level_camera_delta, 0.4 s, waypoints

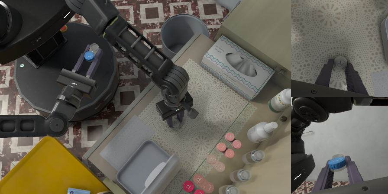R -166 765 423, 37 0 93, 93 0 -37, 28. L 102 942 240, 10 98 -19, -89 0 -46, 29. Camera 961, 0 94 33, 100 0 0

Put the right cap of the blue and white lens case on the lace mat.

R500500500500500500472 L501502500500500500471
